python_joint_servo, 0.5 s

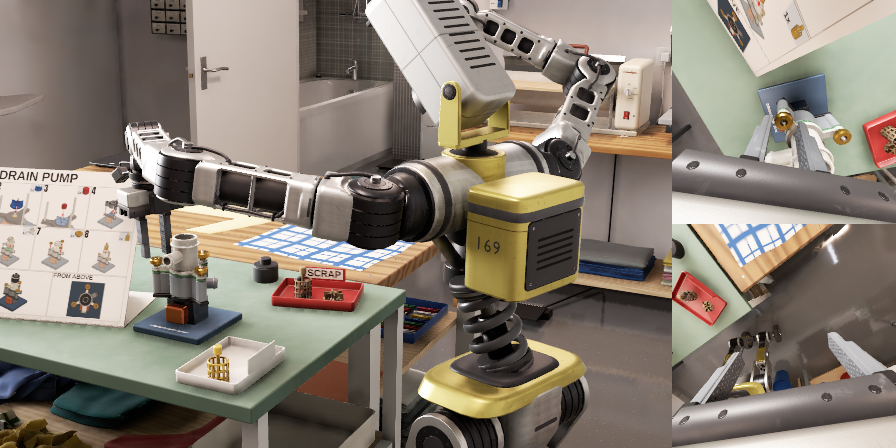R joints 145 62 -112 95 -63 115 -146, 370 -350 359, 0 0 -100, 0 -100 0, 110. L joints 100 37 -100 62 -79 91 18, 561 276 154, -3 -3 -100, -11 -99 4, 31. Torso joints 443. Base. Camera -959 1225 704, 71 -65 -27, -68 -73 0
right.servo_j([2.528, 1.087, -1.959, 1.653, -1.094, 2.004, -2.555])
right.gripper.move(0.110)
left.servo_j([1.742, 0.640, -1.738, 1.075, -1.374, 1.597, 0.313])
left.gripper.move(0.031)
torso.move(0.443)
base.move(0.000, 0.000, 0.000)

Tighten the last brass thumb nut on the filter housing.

right.servo_j([2.527, 1.092, -1.960, 1.659, -1.096, 2.001, -2.553])
left.servo_j([1.743, 0.636, -1.808, 1.082, -1.341, 1.538, 1.444])
torso.move(0.445)
